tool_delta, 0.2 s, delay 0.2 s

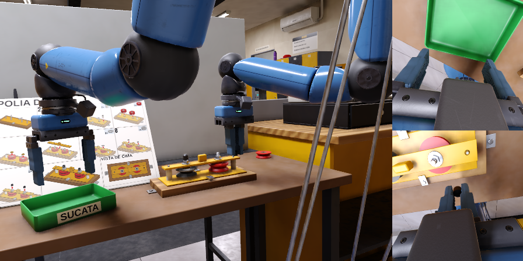R 99 151 777, 0 100 0, 92 0 40, 14. L -278 143 584, 0 100 0, 68 0 73, 94. Base. Camera 245, -1 12 99, 100 5 0

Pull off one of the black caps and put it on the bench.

R460520555500500500486 L500500500 B500500500
